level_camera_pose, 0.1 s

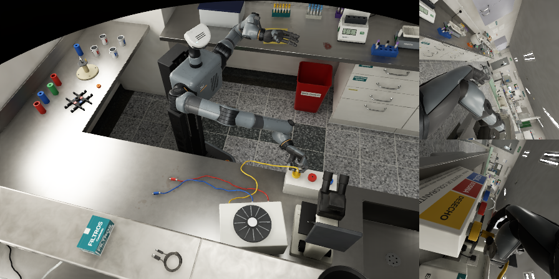R 357 1353 728, -20 27 -94, 95 -18 -25, 2, tips 16 32 107, 25 57 110, 6 45 63, -14 43 56. L 336 977 1292, 46 -17 -87, -88 -23 -41, 96, tips 17 13 122, 29 -106 123, 6 -107 125, -18 -107 121. Base. Camera 1520, -5 82 57, 100 7 0
R589838432480527406595482475002t500500500i500500500m500500500r500500500 L584744573546483413412477459096t500500500i500500500m500500500r500500500 B500500500

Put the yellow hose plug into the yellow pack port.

R589841433480529406595484475000t505515493i499484489r500499500
